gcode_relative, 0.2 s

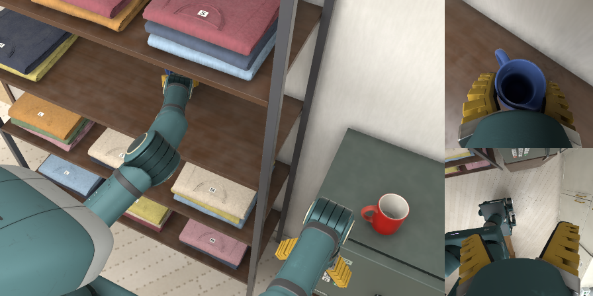R 330 -340 252, 0 0 -100, 0 -100 0, 87. L 796 242 70, 66 39 -64, 51 -86 0, 60. Camera -95 -355 1208, 52 26 -82, 45 -89 0

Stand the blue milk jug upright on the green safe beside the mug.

T2 G91 G1 X-1.1 Y-0.4 Z0.5 A0.0 B-0.2 C6.7 S37.4
